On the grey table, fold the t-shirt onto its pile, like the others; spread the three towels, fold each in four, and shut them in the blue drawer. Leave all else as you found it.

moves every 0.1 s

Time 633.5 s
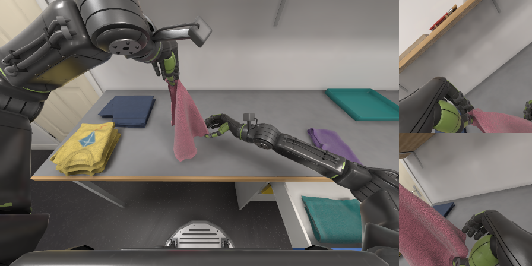C549 R506602343413550500496492600047t515516624i521578625m504578625r488578622l472580609e611586276 L480547342502595530491530405003t512466625i521450626m504448627r487451623l472451609e405536303 E500549

hold
hold
hold
hold
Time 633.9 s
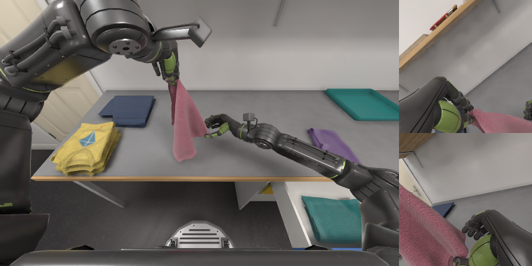C549 R506602343413550500496492600047t515516624i521578625m504578625r488578622l472580609e611586276 L480547342502595530491530405003t512466625i521450626m504448627r487451623l472451609e405536303 E500549

hold
hold
hold
hold
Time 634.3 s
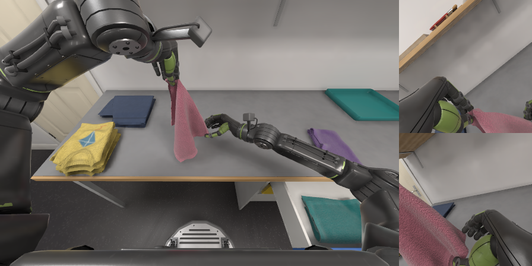C549 R506602343413550500496492600047t515516624i521578625m504578625r488578622l472580609e611586276 L480547342502595530491530405003t512466625i521450626m504448627r487451623l472451609e405536303 E500549

hold
hold
hold
R497499498
R494498497
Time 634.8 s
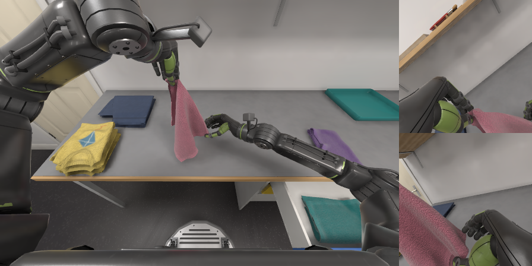C549 R505602343413550500496492600047t515516624i521578625m504578625r488578622l472580609e611586276 L480547342502595530491530405003t512466625i521450626m504448627r487451623l472451609e405536303 E500549

R493498497
R494498497
R494498497
R494498497
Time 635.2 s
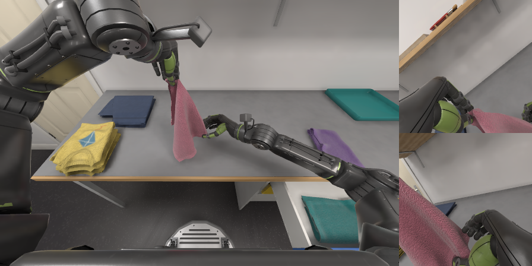C549 R503602342413550500496492600047t515516624i521578625m504578625r488578622l472580609e609588277 L480547342502595530491530405003t512466625i521450626m504448627r487451623l472451609e405536303 E500549

hold
hold
hold
hold
